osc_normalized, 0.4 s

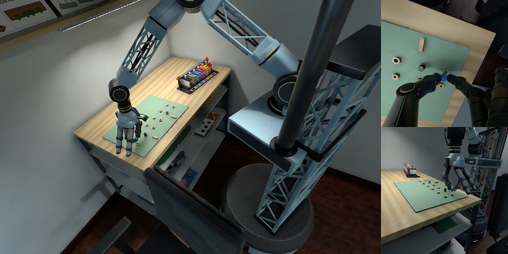R 518 543 882, -4 5 -100, -56 82 6, 11, tips 0 -19 176, 30 117 164, 0 15 178, -30 112 168. Base. Camera -237 684 1606, 60 -38 -70, -61 -79 -9

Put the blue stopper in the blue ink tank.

[0.185, -0.482, 0.138, 0.000, 0.000, 0.000, 1.00, 0.000, 0.000, 0.000, 0.000, -0.053, 0.036, 0.000, 0.000, 0.000, 0.000, -0.012, 0.007, 0.000, 0.000, 0.000]
